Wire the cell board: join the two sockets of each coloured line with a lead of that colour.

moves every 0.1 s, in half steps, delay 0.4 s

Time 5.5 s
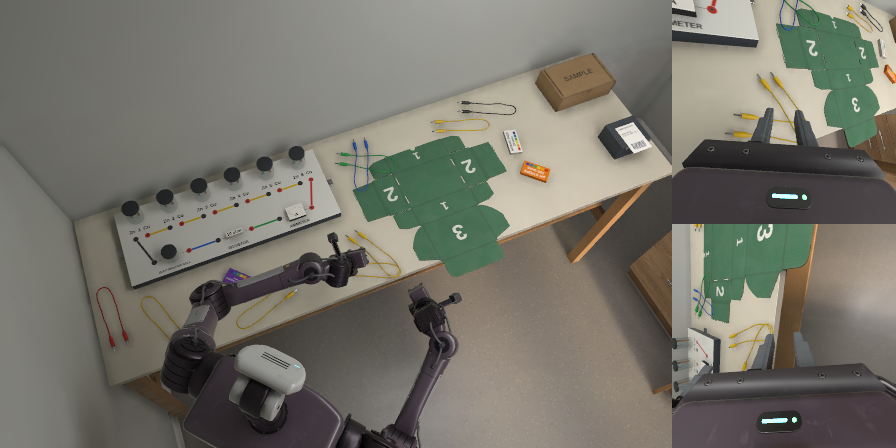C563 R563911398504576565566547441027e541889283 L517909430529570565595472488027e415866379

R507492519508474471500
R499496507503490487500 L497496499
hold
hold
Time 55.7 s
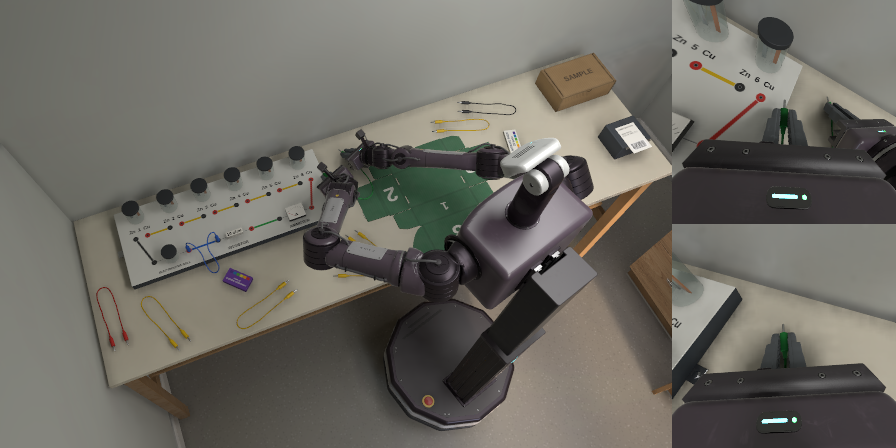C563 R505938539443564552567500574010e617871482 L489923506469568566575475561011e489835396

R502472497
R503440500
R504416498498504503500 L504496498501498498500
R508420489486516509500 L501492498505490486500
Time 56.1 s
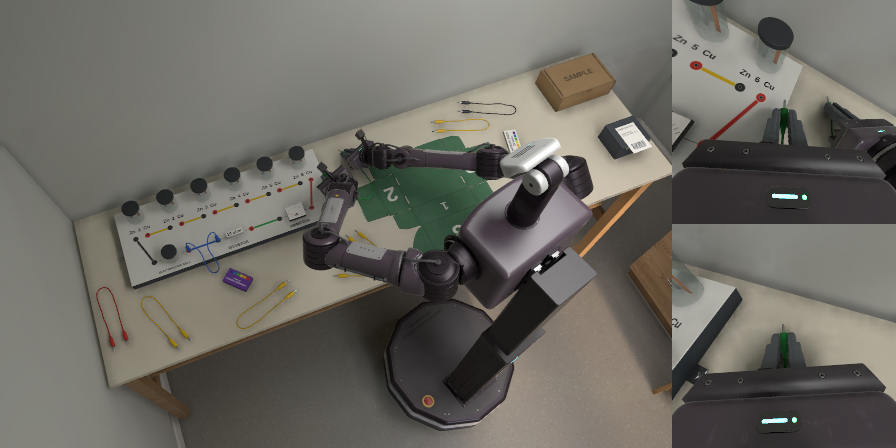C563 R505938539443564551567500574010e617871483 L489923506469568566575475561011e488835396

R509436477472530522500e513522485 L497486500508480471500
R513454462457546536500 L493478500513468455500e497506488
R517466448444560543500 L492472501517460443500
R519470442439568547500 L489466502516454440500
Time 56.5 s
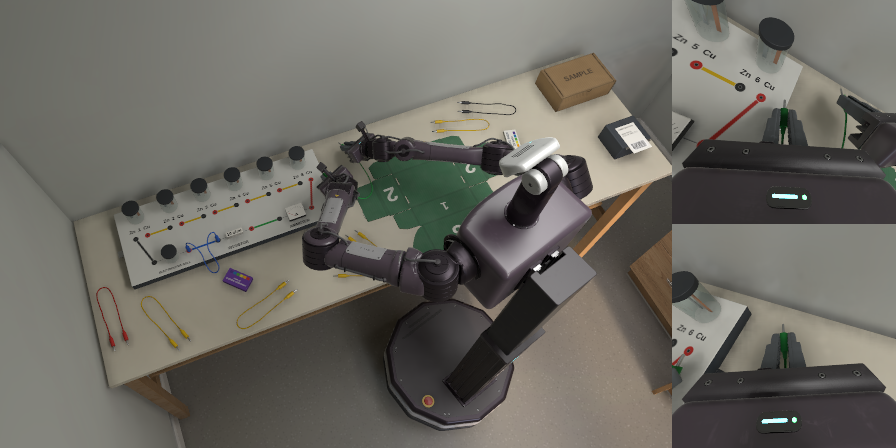C563 R505924539443564552569503572010e622870486 L489922506469568566574473562011e488835396

R519472442440570546500 L489466502513454438500
R519472442440570546500 L489468505511452437500
R521472444440570546500e488530425 L492468504510452438500
R521472444441572544500e484522427 L490466503507452439500
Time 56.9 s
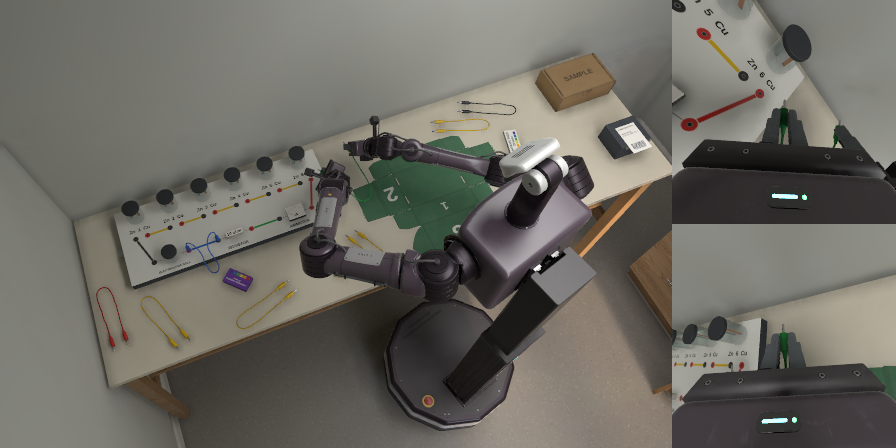C563 R509914528445567549583551524010e627881475 L486917506479571567533441574011e487837390

R519472442441574544500 L490468503506450437500
R519472442442574542500 L489468505503450438500
R520472441442574542500e487502471 L492468504501450437500
R519470442444574541500e493500493 L492466504500450438500
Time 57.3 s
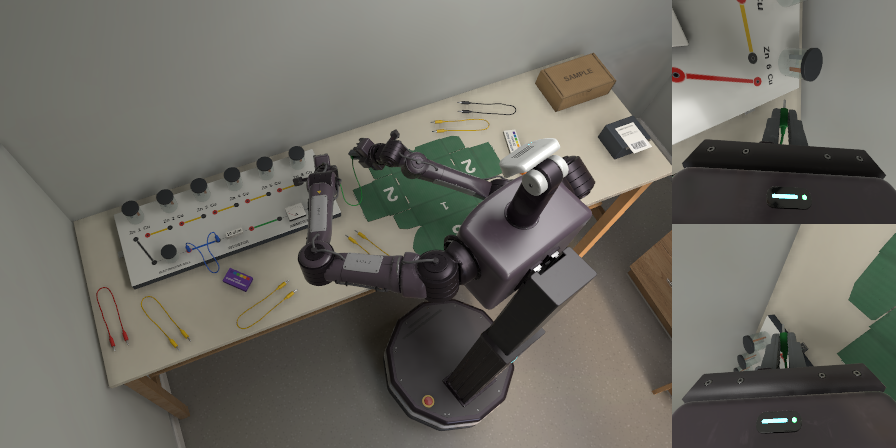C563 R513908515446571546554571454010e625888459 L483909507490574566474434570011e487839387

R521470444444576541500e492496504 L492466504497450439500
R519470447445574539500e487494508 L492468504493450441500
R516474450450568535500e481492506 L493472503493454445500
R510482465462550525500e483492510 L494478501496468460500
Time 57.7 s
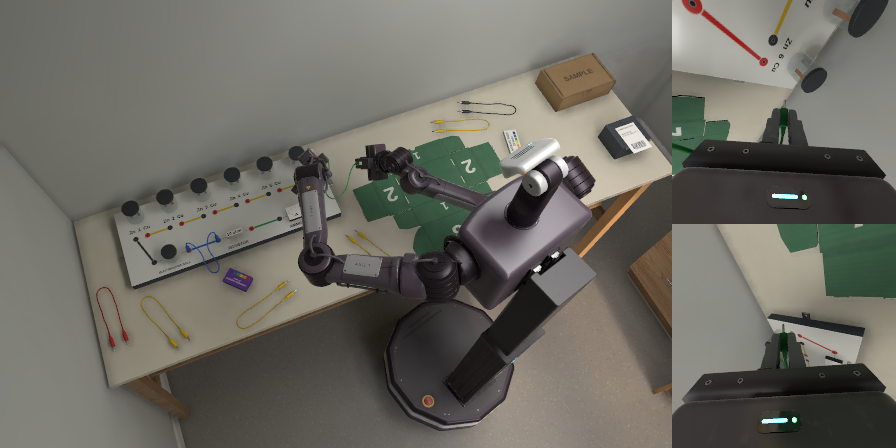C563 R517902502448574544492547412010e624890451 L480903508500576565423459548011e488841388

R506490482481528513500e492492514 L500488500496482478500
R505496494494512505500e497496508 L503494500497492490500
hold
R504496501500500500500 L503498500
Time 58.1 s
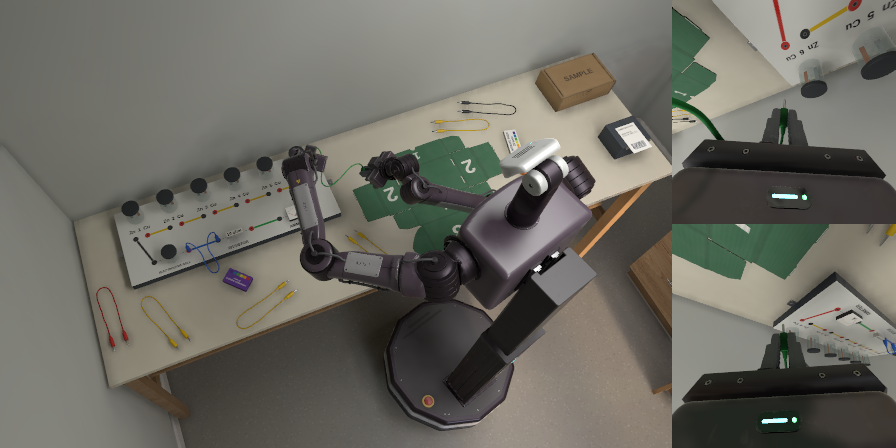C563 R520897492450576541441504419010e622889453 L478897509510576564402496520011e489842392

R503496500
hold
B500501501
B503506510
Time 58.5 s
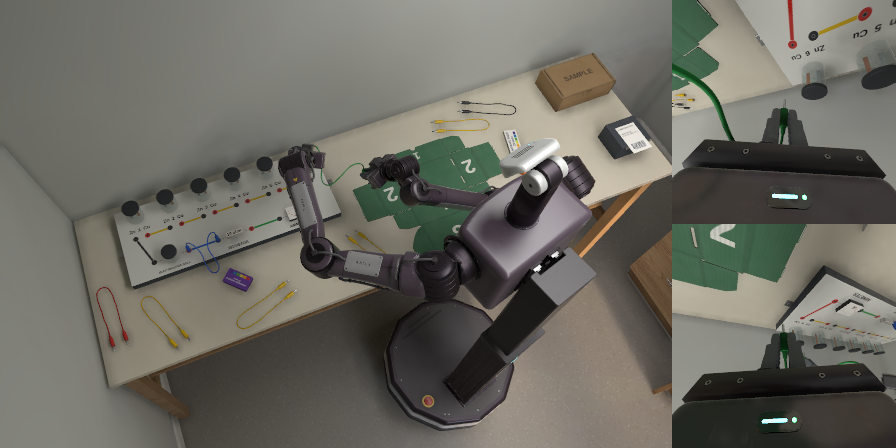C563 R520897491450577541437500423010e622888455 L478896509511577563401501516011e489841393

B507516526
B511527543
B514534555
B515537559
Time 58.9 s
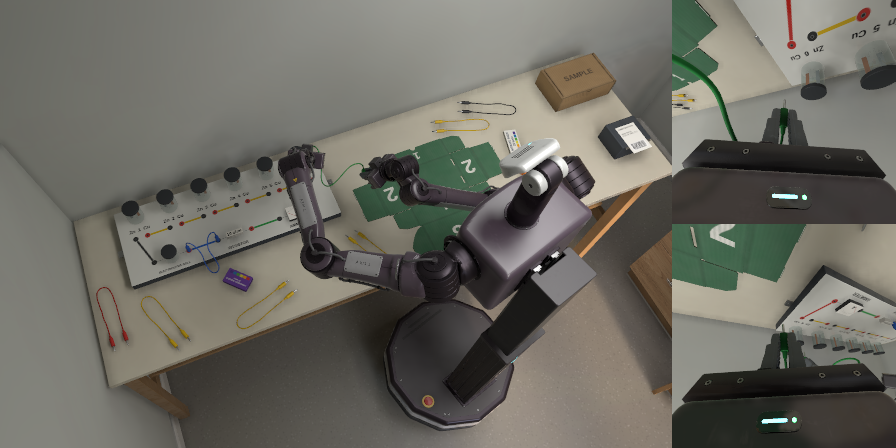C563 R519896490450577540438500422010e620888455 L476896508510577563401500515011e488841391

B514535556
L511494500501500501500 B511529547
B507519532
B503508514
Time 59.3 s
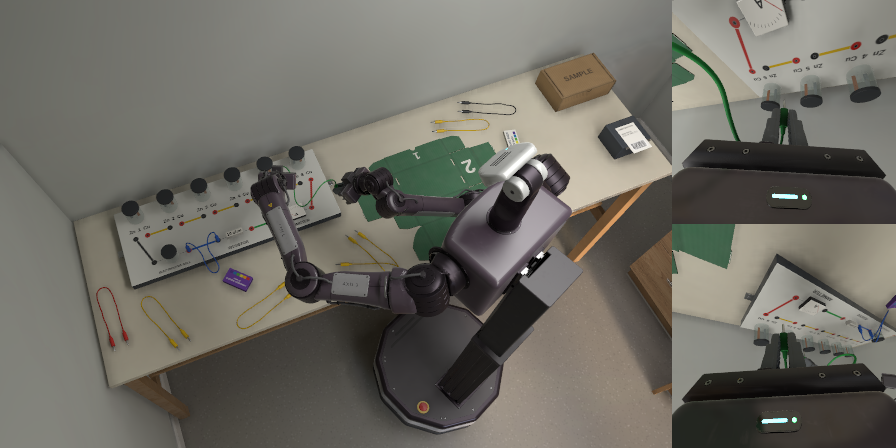C563 R488897470445577532451500413010e595888451 L443897481500577564400501500011e475841367

hold
hold
hold
L495500494
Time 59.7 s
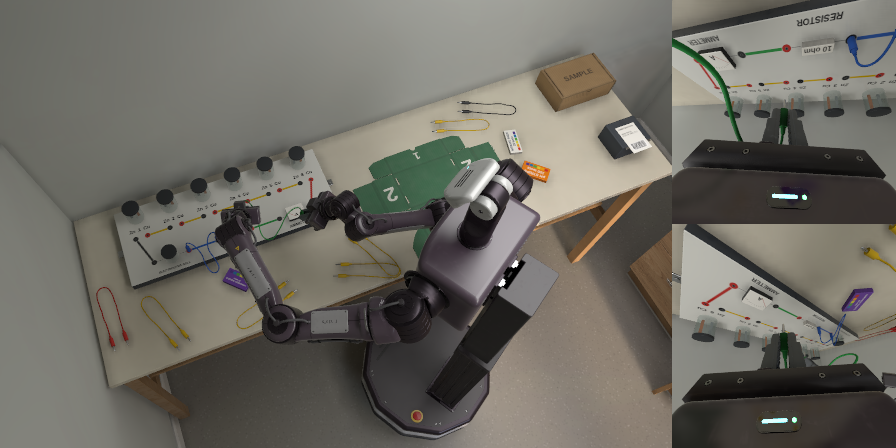C563 R471897453442577526460501408010e580888447 L426897459493576565401500489011e468842350

hold
hold
hold
hold
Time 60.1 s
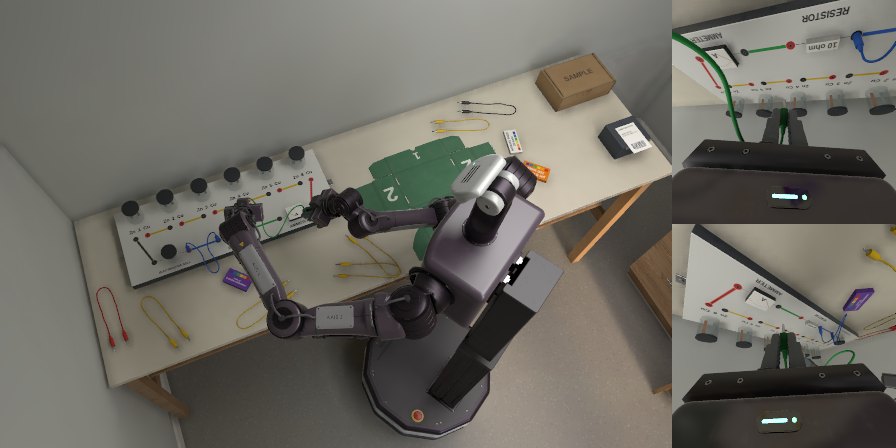C563 R473897455441577526460500408010e580888447 L427896461493576564401500490011e469841351

hold
hold
hold
hold
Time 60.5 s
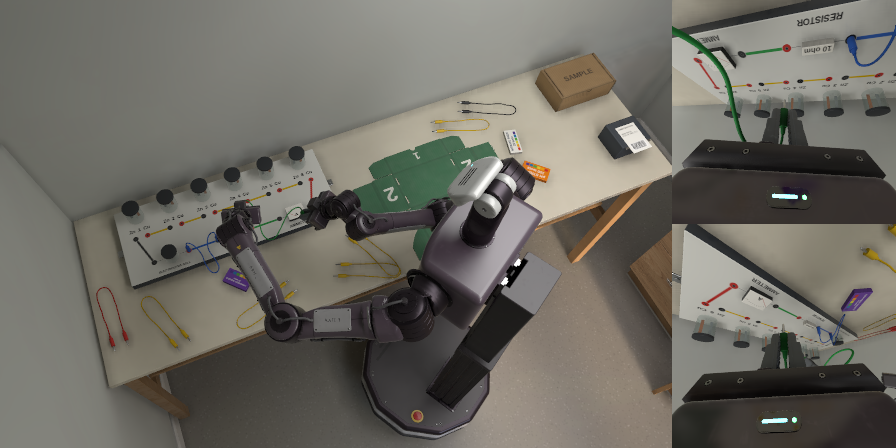C563 R472897454441577526460501408010e580888447 L426897460493576564401500489011e468841350

hold
L504502499
L504510499
L503528500
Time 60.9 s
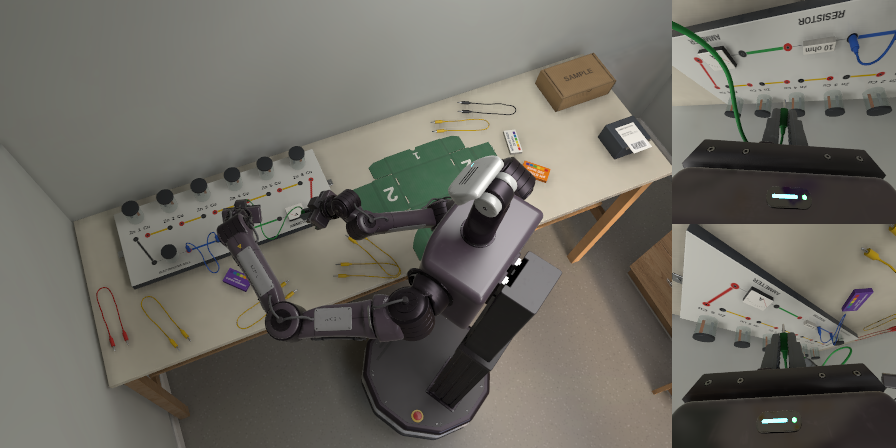C563 R472897454441577526460500408010e580888447 L427897460493576564401500490011e468841351

L504544502
L506558501500498500500
L504566499
L504568499
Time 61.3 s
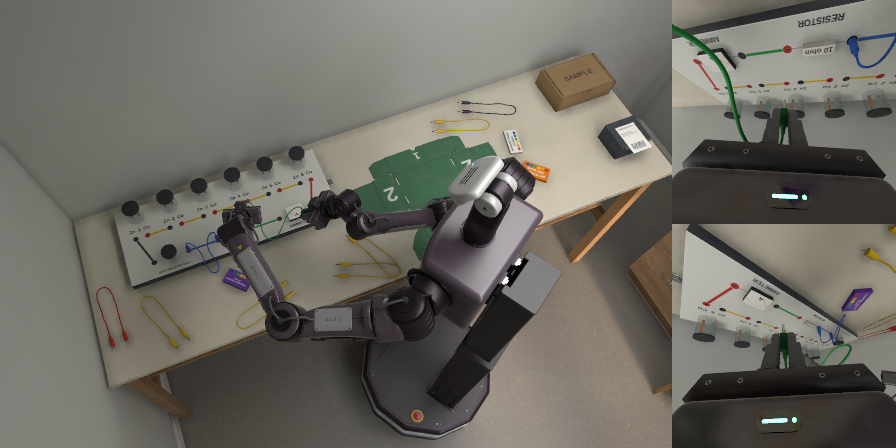C563 R472897454441577526460500408010e580888447 L426898460493576564401500489011e468842350

L506562501
L506548501
L503532500
L503514500
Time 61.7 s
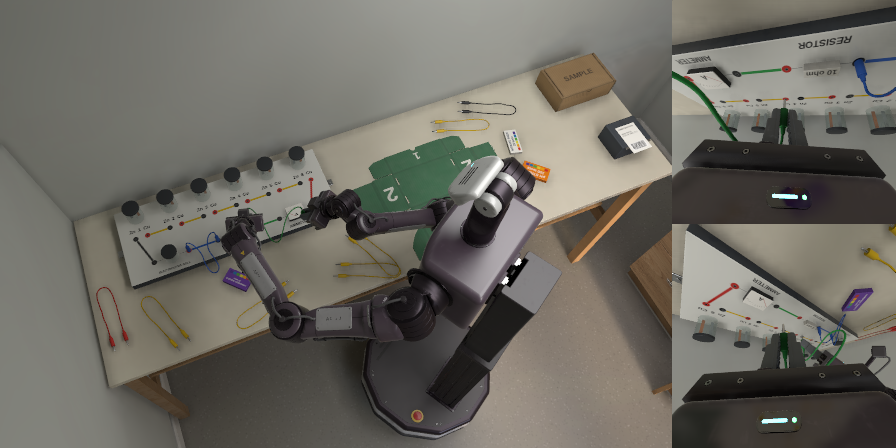C563 R472897454441577526460500408010e580888447 L427914460493577564401500489011e471848353

hold
L503498497
hold
hold
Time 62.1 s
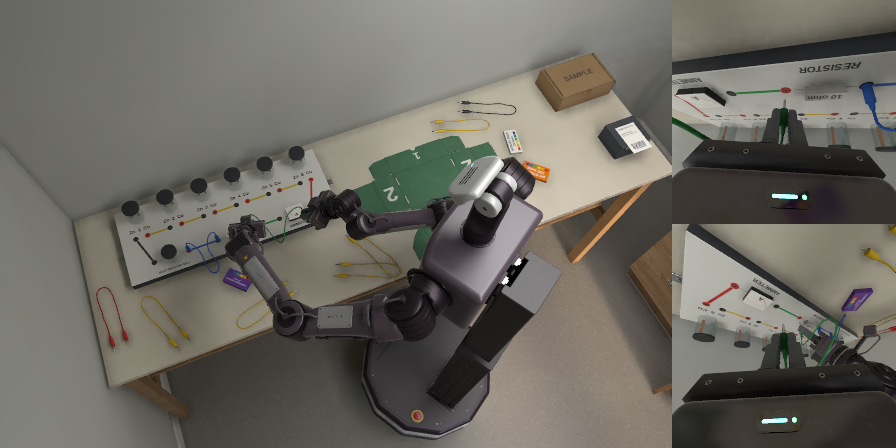C563 R472897454441577526460500408010e580888447 L427923461493576564401500489011e472851355

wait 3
L503500500
L503504500
L504510499
L504514499
L504514499
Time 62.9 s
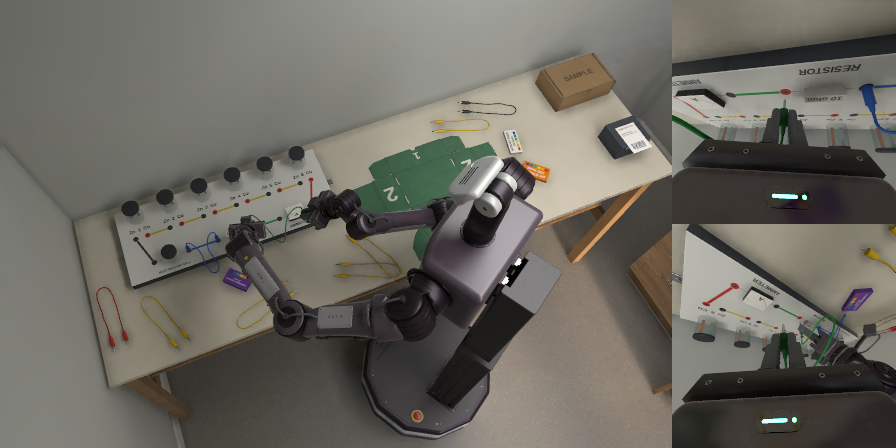C563 R472897454441577526460500408010e580888447 L427923461493576564401500489011e472852355

L504514499
L503510500
L503506500
hold
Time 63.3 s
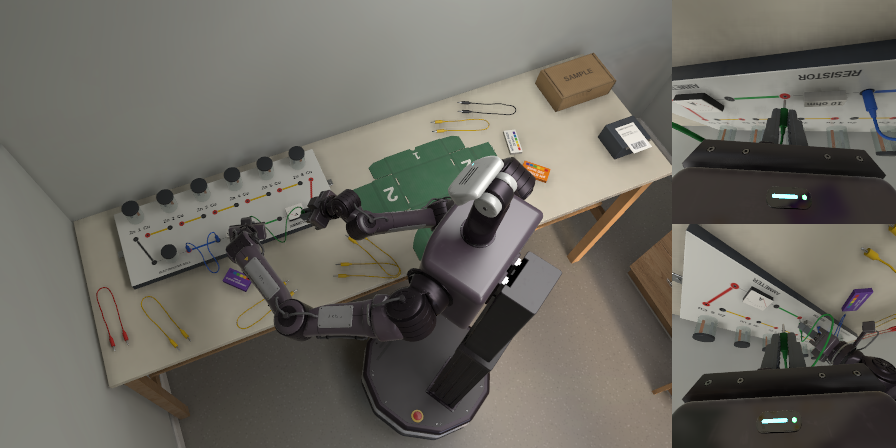C563 R472897454441577526460500408010e580888447 L427926460493576564401500489011e473853356

hold
L504506499
L504512499
L503522500
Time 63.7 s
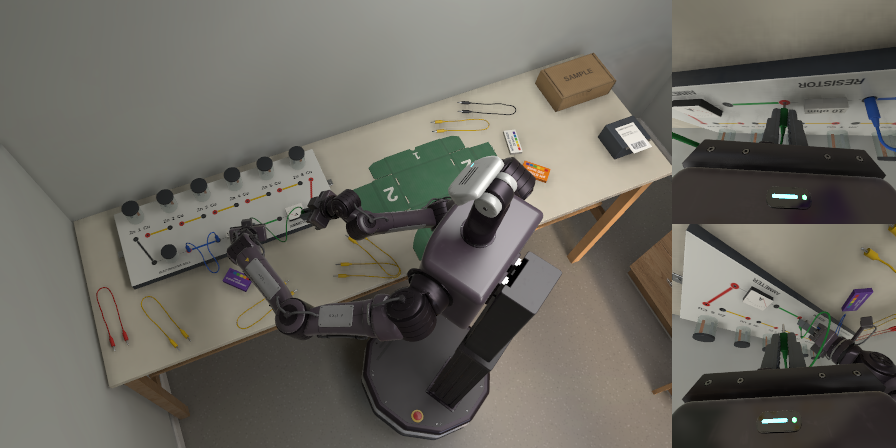C563 R472897454441577526460500408010e580888447 L427928461493576564401500489011e473853356

L503528500
L503530500498500501500
L503528497
hold
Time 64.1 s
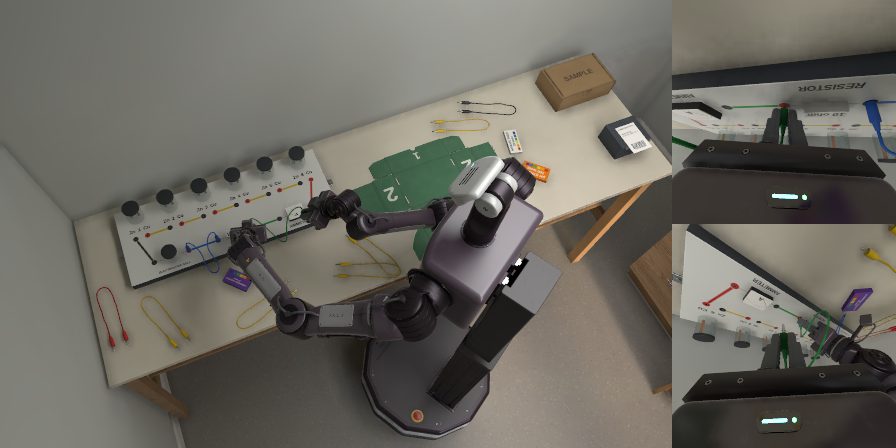C563 R472897454441577526460500408010e580888446 L427930461493576565401500489011e474854357

L503528497
L503520497
L503512497
L503502497
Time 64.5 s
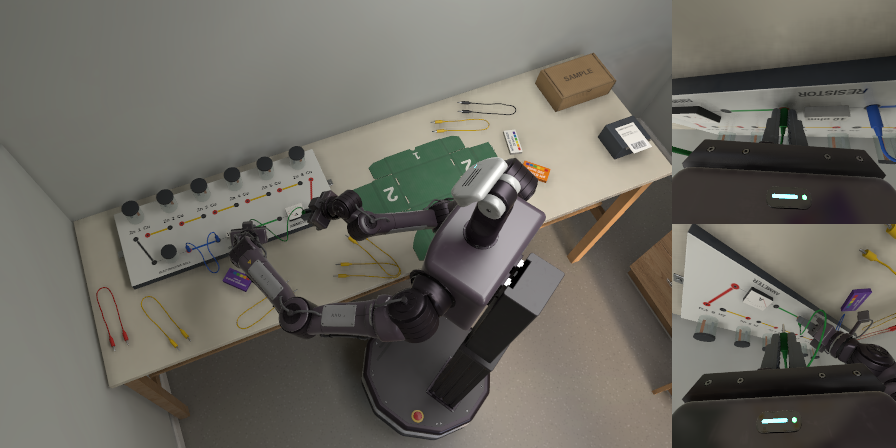C563 R473896454441576526460500408010e580888446 L427930461492575566401499489011e474855358

L504496499
L504494499
hold
hold
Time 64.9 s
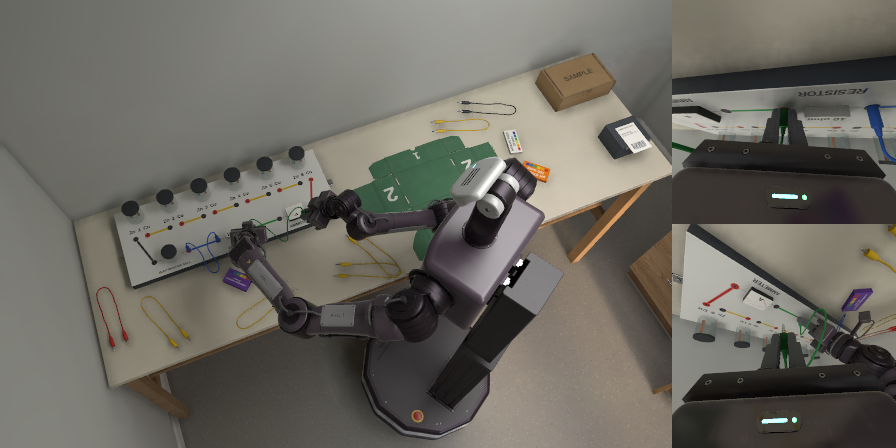C563 R472897454441577526460500409010e580888446 L427930461493575565401500489011e474855358

L504496499
L504498499500500500510
L504498499500500500509
hold
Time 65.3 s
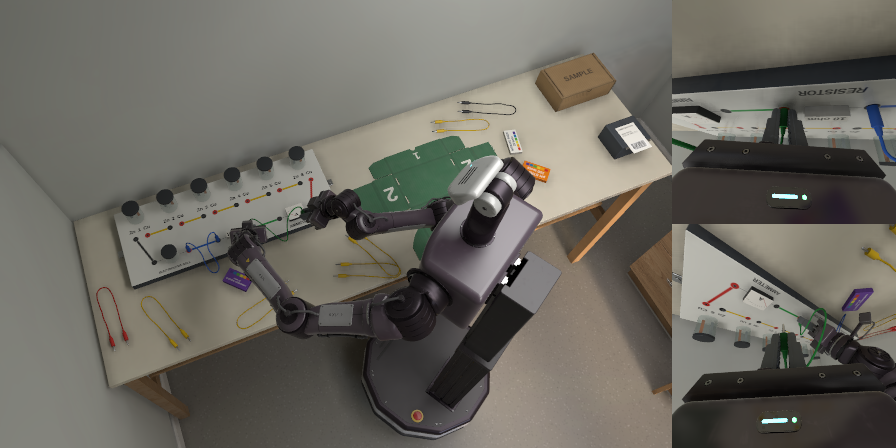C563 R472897454441577526460500408010e580888447 L427930461493576564401500489011e474854357

hold
hold
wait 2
Re503500510 L503498500
Re510500525
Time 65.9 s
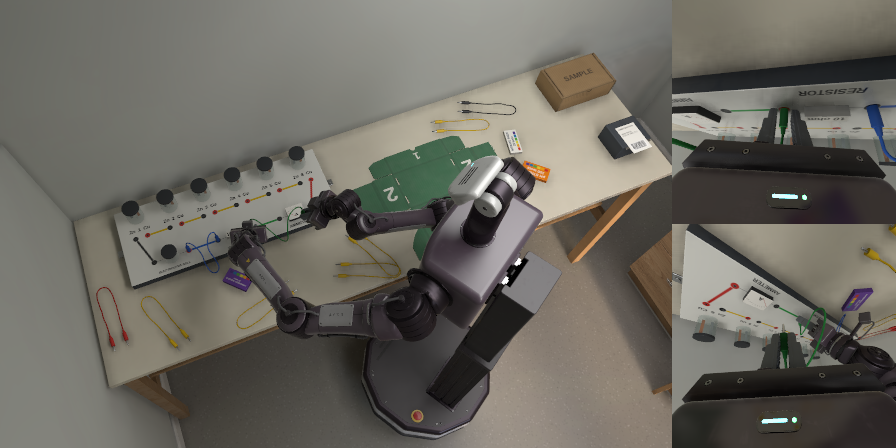C563 R472897454441577526460500408010e580888447 L427930461493576564401500489020e474854357

Re514500527
Re513500520
Re513502516
Re511502514
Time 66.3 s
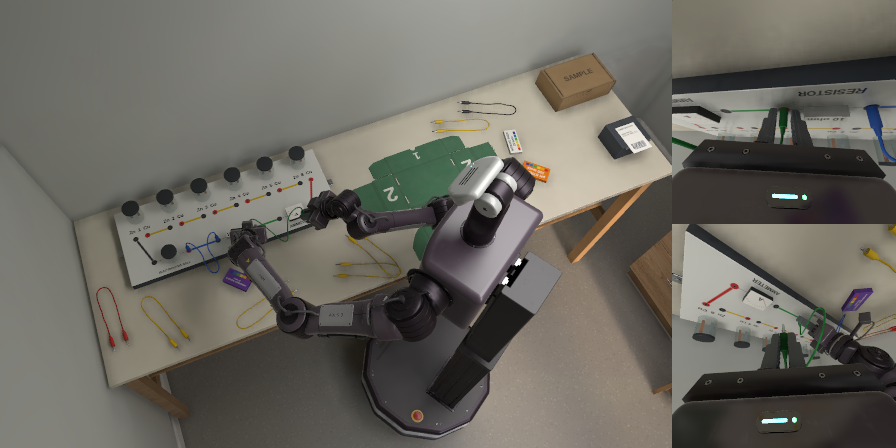C563 R472897454442577526459501409010e580888448 L427931460493576564401500489020e474854357

Re510500512
Re508500509
Re506500508
hold
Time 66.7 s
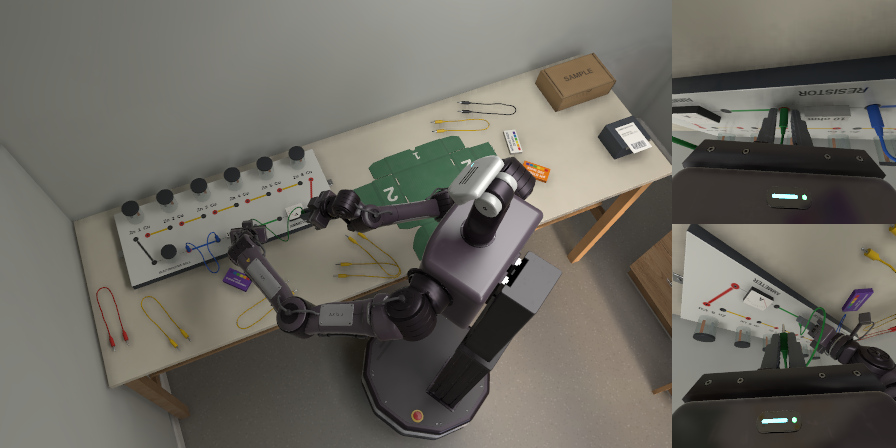C563 R472897454442577526460501409010e583888455 L427931461493576564401500489020e474854357

R495500504500504500500e494494505 L505490496
R486504508500510500500e481490508 L505478491
R463512527499520498500e457478507 L505452478e486480470
R435522547497534500500e427464502 L505424465
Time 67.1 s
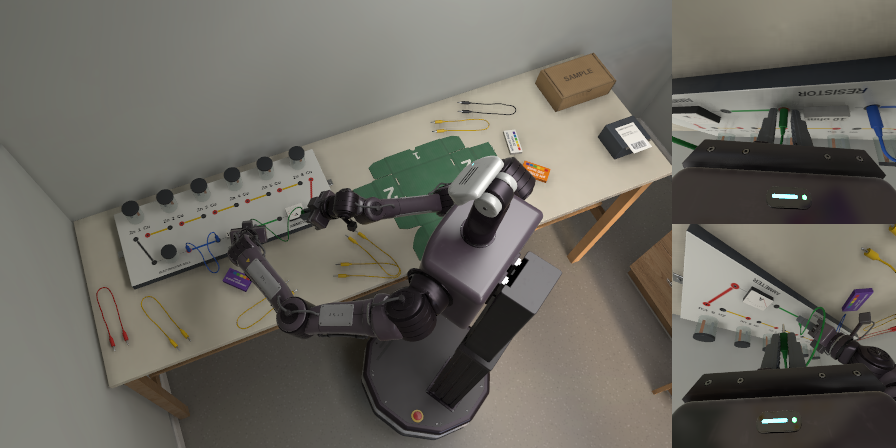C563 R472897454441577526459501409010e586888459 L427931461493576564401500489020e474854357

R421530555498540501500 L497418454
R424538553501538502500 L488430443
R447546540501528502500 L474444429
R476556522501516502500 L461456413
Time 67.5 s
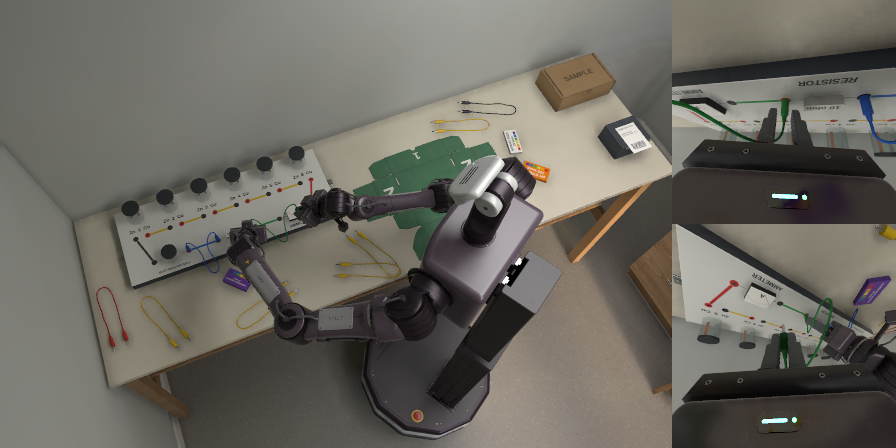C563 R465899459446577533449500414010e581885461 L427923457493576564401500489020e473852353

R496564508 L458464413
R504562502500502503500 L463470425
R506550501 L476480450
R503532500 L491492479
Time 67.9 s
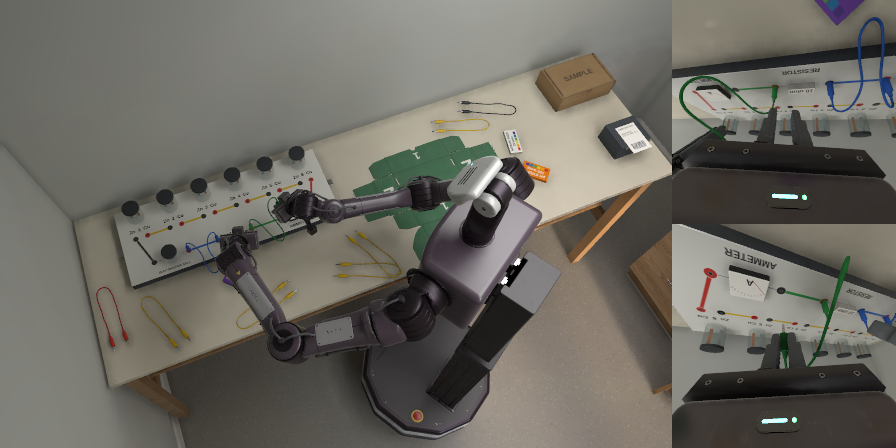C563 R450911469456577546428501430010e564875457 L421908440493576564401500489020e470845335

R503516500 L499496496
hold
L503498500
hold
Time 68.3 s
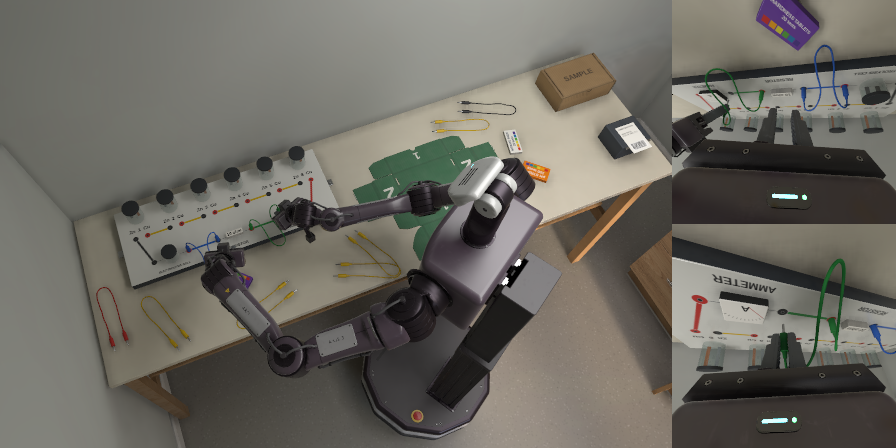C563 R450921470456577546428500431010e564876455 L415904429493576564401500489020e471842330

hold
R503498500
hold
R503500500
R503502500
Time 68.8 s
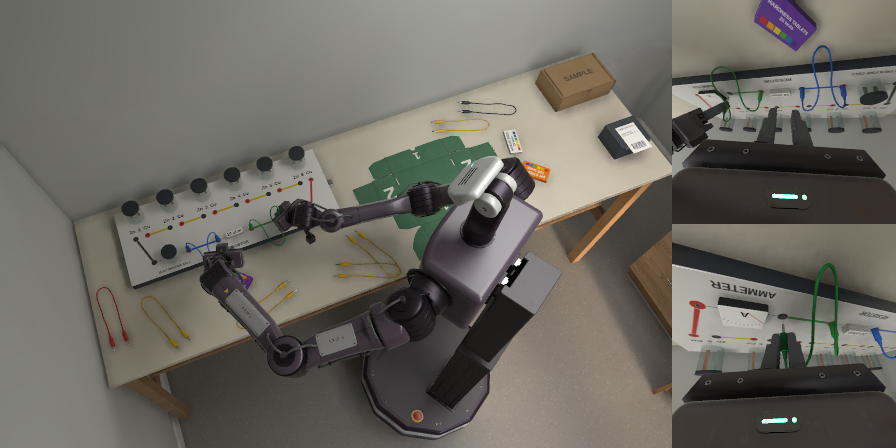C563 R450923469456577546428500431010e564877455 L414904428493576564401500489020e471841329

R503506500
R503512500
R504516502
R504516502
R503512500
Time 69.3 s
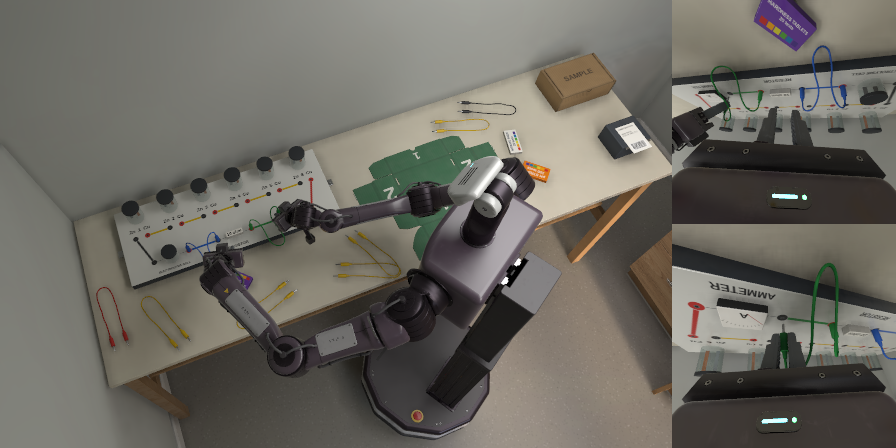C563 R450923470456577546428500431010e564877454 L414904429493576564401500489020e471841330

R503506500
R503504500
hold
R503502500
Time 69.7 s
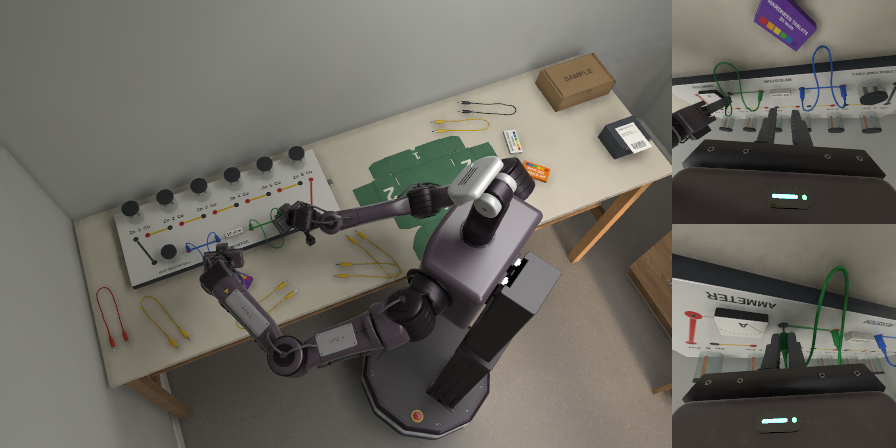C563 R450927470456577546428500431010e564877453 L414904429493576564401500489020e471841330

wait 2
R503506500
R503512500
R503522500
R503528500
